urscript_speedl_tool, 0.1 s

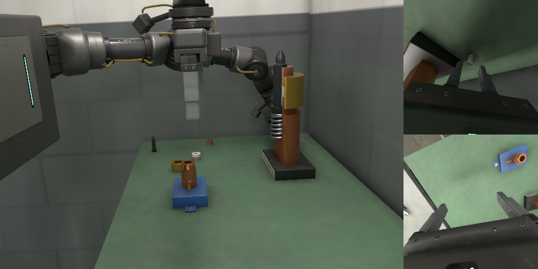R -16 126 613, 0 100 0, 6 0 100, 110. L 266 358 1099, 32 86 -39, 77 0 64, 35. Base. Camera 1246, -1 28 96, 100 5 0

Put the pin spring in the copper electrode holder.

speedl(in_tool([0.000, 0.000, 0.000, 0.00, 0.00, 0.00]), a=5) # right
rq_move(0) # right
speedl(in_tool([0.007, 0.000, 0.010, 0.00, 0.00, 0.00]), a=5) # left
rq_move(173) # left
set_base([0.000, 0.000, 0.00])
